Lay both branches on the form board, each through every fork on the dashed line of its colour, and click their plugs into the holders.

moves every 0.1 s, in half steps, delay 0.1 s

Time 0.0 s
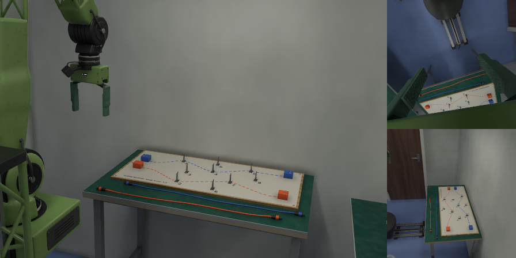C517 R424590580500600499409500541104e393437513

hold
B505500499
B517500496
B531500492
B543500489
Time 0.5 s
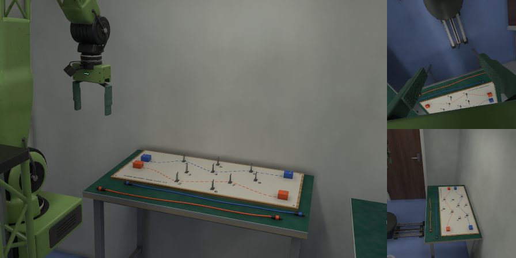C517 R427590586500600500409500542104e395437520

B548501488
B547501488
B539501490
B525501493
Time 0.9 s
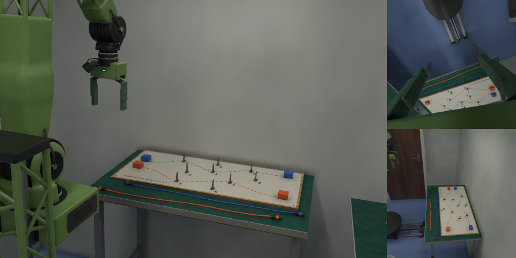C517 R437590604500600499411500546104e402437539

B510500497
hold
hold
hold
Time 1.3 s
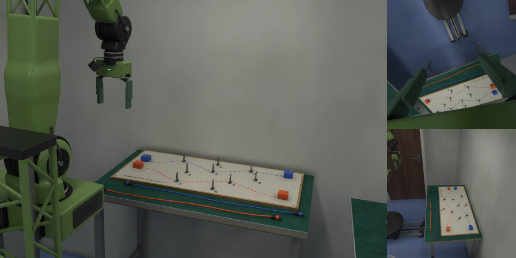C517 R438590606500600499411500546104e403437542

hold
hold
hold
R513508520497492497497
R526518539494484492493
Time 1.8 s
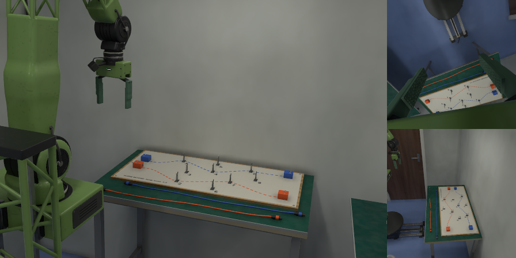C517 R438590606500600499411500546104e403437541

R531526552494480492500
R530526556494476492495
R532528561493474490500
R532534569493474490495
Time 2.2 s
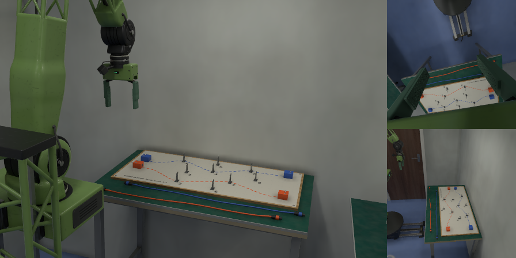C517 R444595616506600495405507532092e410439557

R529540575495472490500
R527544579495470490494
R524550584493468490500
R520554589495466490494
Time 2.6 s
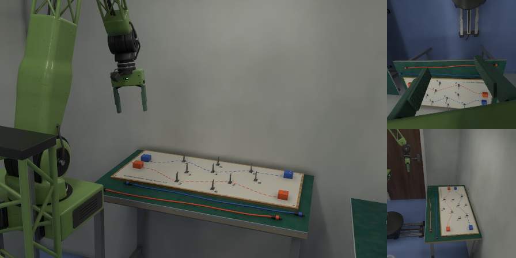C517 R451605635516598491402517507081e419447585

R517558592495466490500
R513564593495466490494
R506570597494464492500
R499574598496462493494
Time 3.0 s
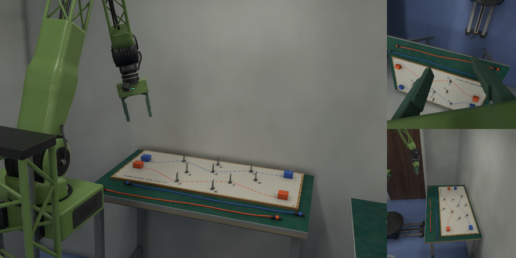C517 R455617653524597491404523483070e422455605

R493578596496462493500
R488584594495462495494
R479588594495462495500
R475590588497464495495
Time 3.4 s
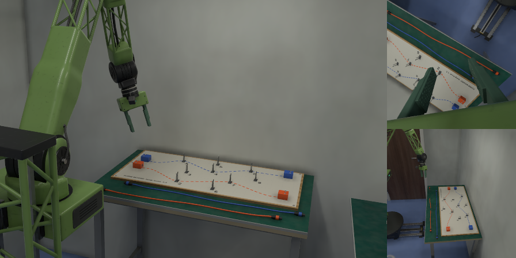C517 R453634674531595495414525455058e422469630

R470590583497464497500
R467592578496464499495
R462594574496464499500
R458594567496466499495
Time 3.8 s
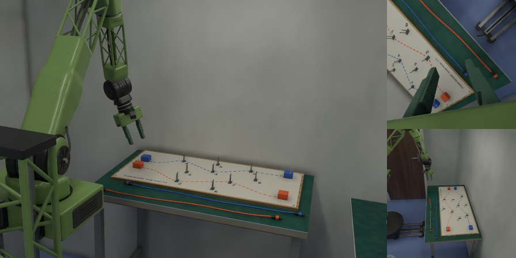C517 R447655693534594500431525432049e419487652

R456592558496468499500
R456588554496468499496
R456584546496470501500
R457582540498472501496
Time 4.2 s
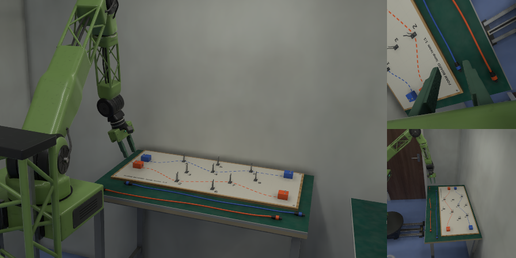C517 R438676707534594505451522416040e413506670

R459576534498474501500
R463566527498478501500
R479538515
R495510505500496500500
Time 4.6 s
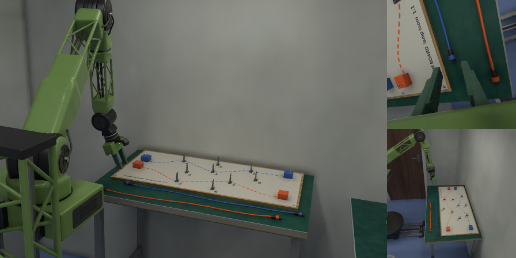C517 R429693715532594508468519407036e407521680

hold
hold
R512526503500500500495
R524550505500500500492
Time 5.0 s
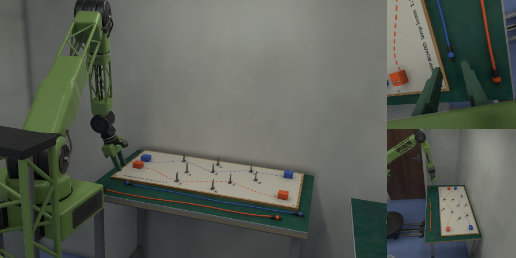C517 R428694715532594509470519407036e406522681

R526558505
R522548504
R515540504
R513538504
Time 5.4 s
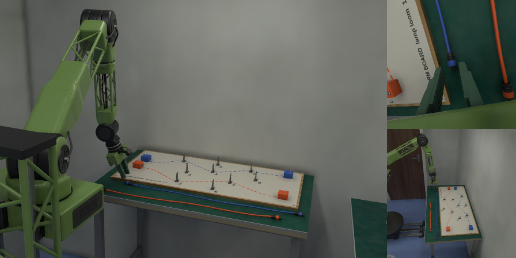C517 R433705716532594509470519407028e411532686

R512536501
R512532503501500502494
R507520504
R504508501500500500500
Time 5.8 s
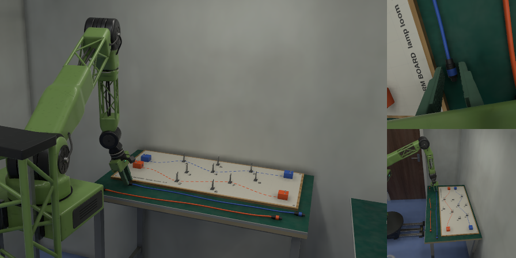C517 R436713717531595509470519407028e414540689

hold
R500500500
R500500500500500500496
R500502500
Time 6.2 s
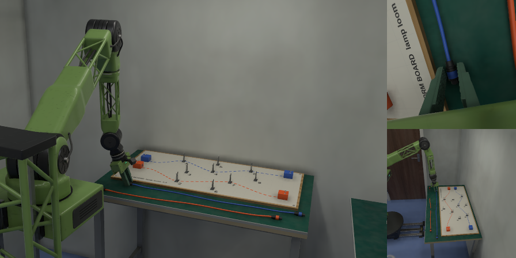C517 R436714717531595509470519407020e414541690

R502502501500500500481
hold
R500500500
hold
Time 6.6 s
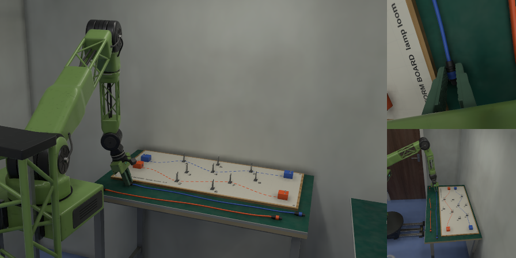C517 R436715717531595509470519407016e414541690

hold
hold
R501472502
R503442503
R503418503
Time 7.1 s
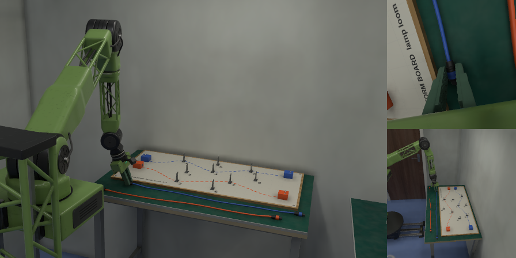C517 R437710718532594509470519407016e414535687

R504408507
R504400507501500498500
R505398505
R504400507502500501500
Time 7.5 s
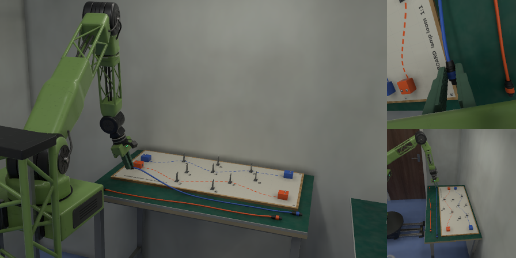C517 R437692719532594510470520407016e414521680

R507400510
R513400518
R518406530
R527418545501500498500
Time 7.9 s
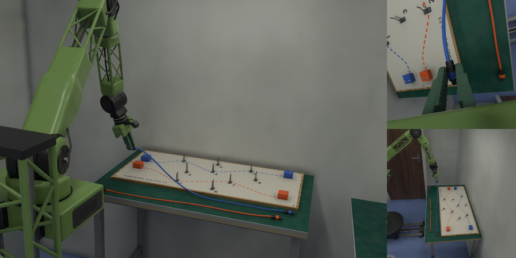C517 R440667722532594510470521407016e414501666

R537432560502500499500
R547456576504500499500
R553478584504500499500
R554500588505500497500
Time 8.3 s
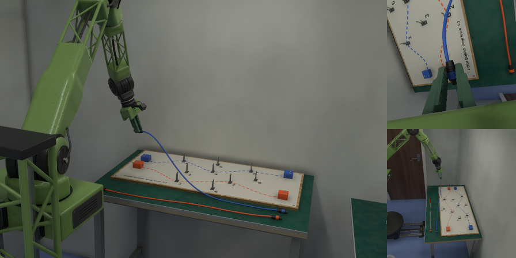C517 R447654734532594512470522407016e418499663

R554512588
R552520586505498497500
R552524588
R552524586504500499500
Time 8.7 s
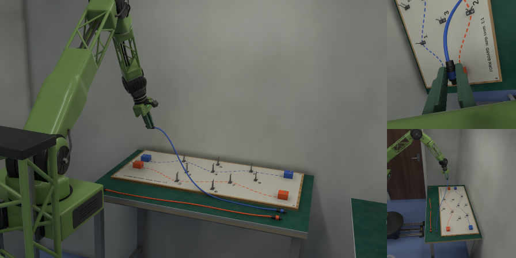C517 R459656753533593514470524408016e424509670

R554528586504500499500
R553532584505498497500
R552540581505498497500
R551552575505500497500
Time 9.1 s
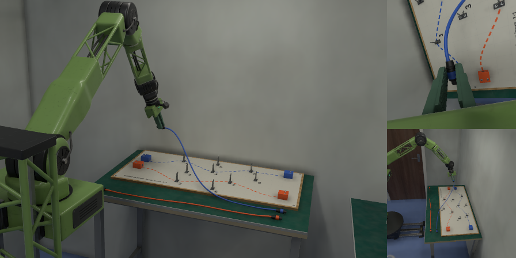C517 R472663775533593516471527408016e433530681

R549562568507500498500
R544572558
R540580549505500497500
R537586540505500497500
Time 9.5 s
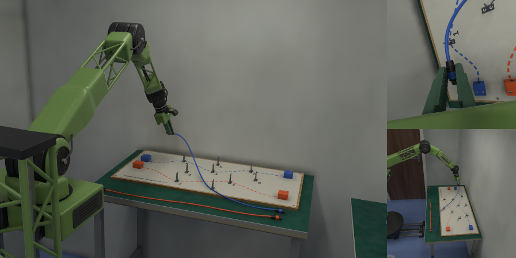C517 R483677789534592519471529409016e439550689

R531582530505498497500
R523566521
R515548515504500499500
R506526508
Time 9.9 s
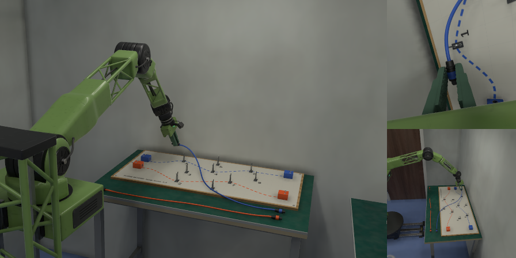C517 R489693795535591521472532410016e443566693

hold
hold
hold
R500520500496500501500
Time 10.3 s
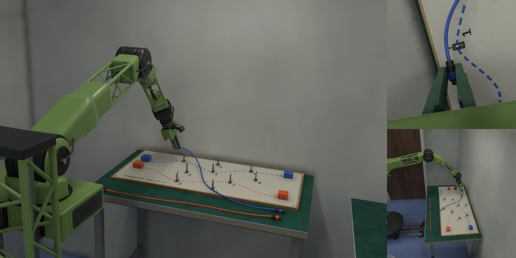C517 R489695795535591522472533410016e443567693

R500538500493500502500
R500548500493500502500
R501542498494500500500
R500540500496500501500
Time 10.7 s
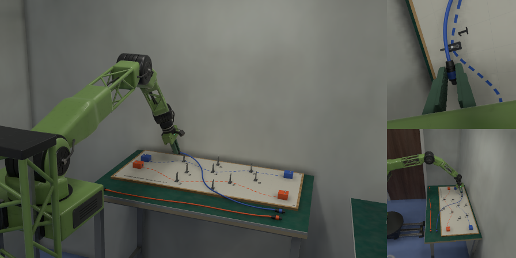C517 R489704795534592517471528408016e443576696

R498536499495498503500
R488520497498490501500
R479504494500482500500
R467498491500474500500
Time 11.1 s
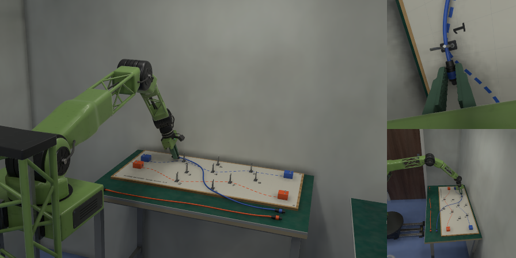C517 R488709795532593517476526406016e443580696

R462498487500470500500
R460498487500468500500
R460500488500470500500
R460502487498484501500
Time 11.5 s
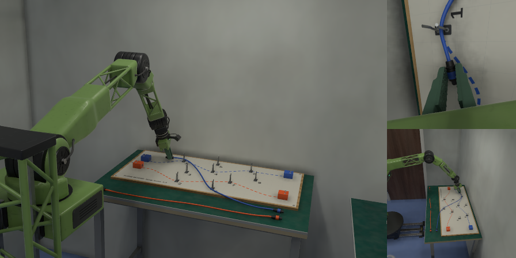C517 R479709792528593524498526403016e441572695

R459502484498502501500
R459502482498520501500
R461502483496530501500
R463502483496532501500
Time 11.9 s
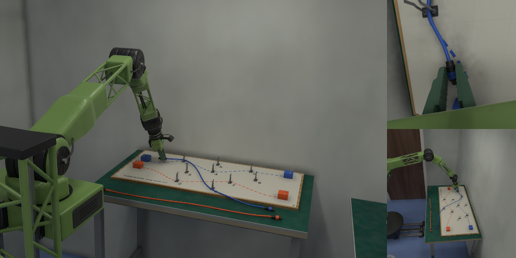C517 R470709789528594521492524403016e436568696

R467504484498530499500
R471504485498524499500
R480502490498518499500
R491500495
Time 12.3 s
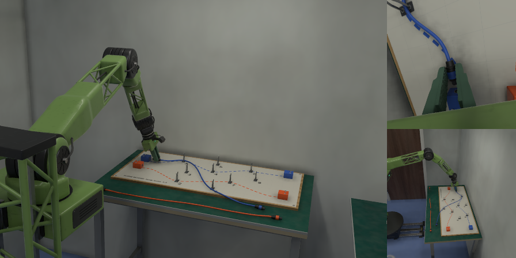C517 R463710786532594513472523407016e428568697

hold
hold
hold
R493500502
R486500504
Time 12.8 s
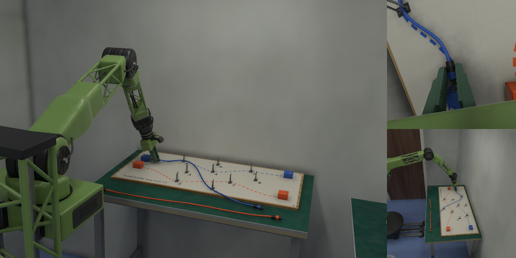C517 R463710785532594513471523407016e428568697

R486500504
R489500503
R489500503
R486500504
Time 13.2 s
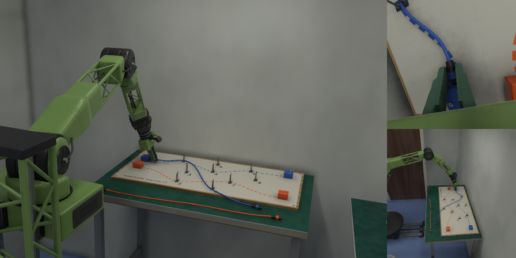C517 R460710786533594513471523407016e426569698

R486500504
R484500506
R482500505
R482500505
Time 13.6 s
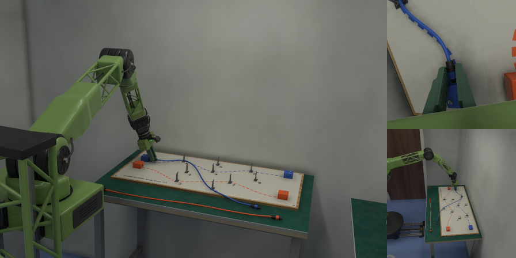C517 R459710787533594512471523407016e425569698

R486500504
hold
hold
R493500502
